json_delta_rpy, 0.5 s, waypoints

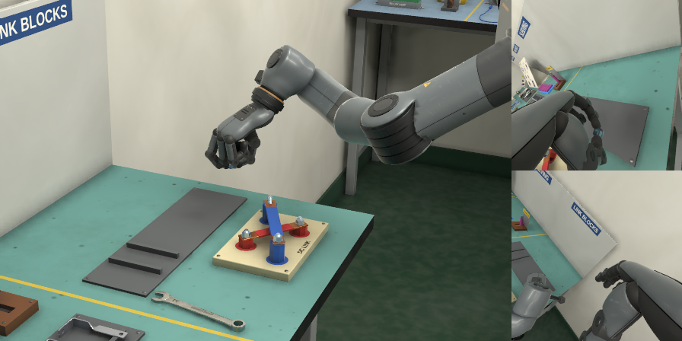R 495 -156 453, 0 0 -100, 100 0 0, 96, tips 17 -13 122, 29 106 124, 6 107 125, -18 107 121. L 614 -7 81, 2 0 -100, -81 -58 -1, 3, tips 17 -32 108, 25 -59 109, 6 -44 65, -13 -42 57. Camera 445 1500 719, 8 -92 -39, -100 -9 2

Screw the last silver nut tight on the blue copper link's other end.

{"right": {"position": {"x": 0.0, "y": 1.0, "z": 0.2}, "rotation": {"roll": -0.1, "pitch": 0.0, "yaw": 0.1}}, "left": {"position": {"x": -68.3, "y": 76.8, "z": 3.7}, "rotation": {"roll": -0.2, "pitch": 0.7, "yaw": 1.1}, "grip": 0.00, "thumb": {"thumb_x": 1.0, "thumb_y": -7.0, "thumb_z": -3.0}, "index": {"index_x": 0.0, "index_y": 5.8, "index_z": -3.2}, "middle": {"middle_x": 0.0, "middle_y": -0.5, "middle_z": -1.0}, "ring": {"ring_x": 0.0, "ring_y": -1.0, "ring_z": -0.9}}}
